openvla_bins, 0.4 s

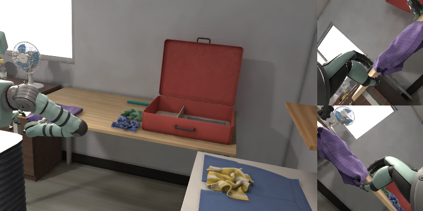R -668 121 1803, 12 44 89, 15 -90 42, 40, tips 12 13 105, 18 66 106, 3 66 105. L -868 89 1847, 13 43 89, -30 88 -38, 41, tips 12 -12 105, 18 -66 105, 4 -66 106. Base. Camera 748, 8 -95 -31

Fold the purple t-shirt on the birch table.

128 138 131 173 136 119 156 129 124 128 128 132 128 128 132 128 127 138 130 174 134 116 164 128 132 128 128 124 128 128 124 128 128 128 128
